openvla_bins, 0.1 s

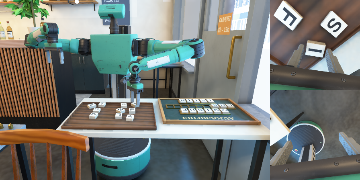R -533 -192 1213, 1 95 30, -90 -12 41, 110. L 0 70 1100, 1 96 29, -55 -24 80, 51. Base. Camera 429, -1 -95 -30

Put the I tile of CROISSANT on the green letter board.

128 128 128 128 128 128 255 128 129 128 128 128 128 118 128 128 128
